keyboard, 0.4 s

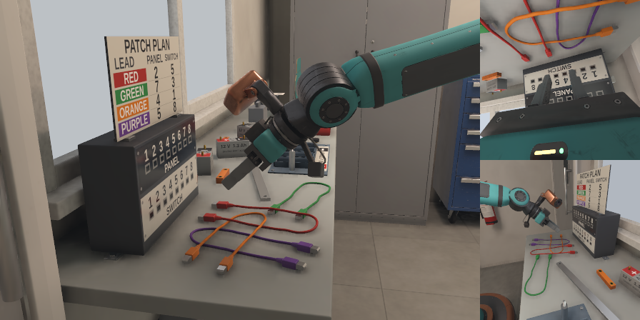R -17 245 741, -69 69 22, -31 0 -95, 35. Camera 349, -1 27 96, 100 2 0

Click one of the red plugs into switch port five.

> a3 f2 w14 i1 e1 j3 x3
